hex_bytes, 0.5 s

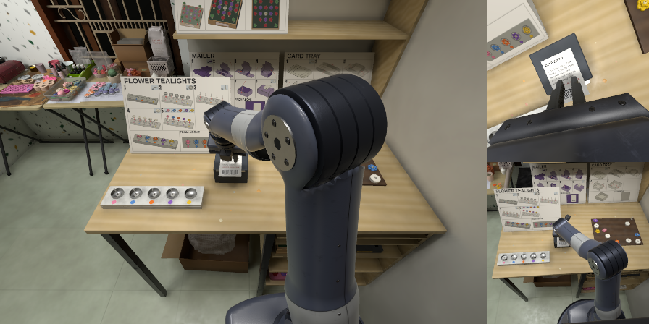R -38 511 528, 6 93 36, 99 -1 -15, 16. Base. Head -6 45. Camera 632, 0 71 71, 100 0 0

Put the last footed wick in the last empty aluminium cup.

A85D1498B79D8588B9DA7800800800800800
